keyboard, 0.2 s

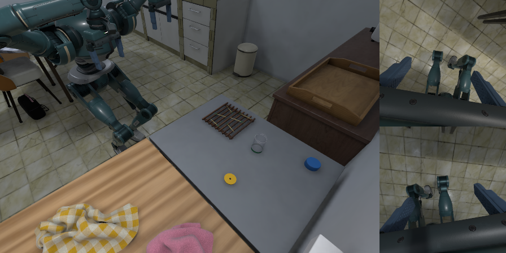R -319 344 712, 0 100 0, -49 0 -87, 110. L -138 298 999, 0 100 0, -49 0 -87, 110. Base. Camera 602, -1 71 70, 100 1 0

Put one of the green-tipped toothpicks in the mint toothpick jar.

B 28 15 -3.5
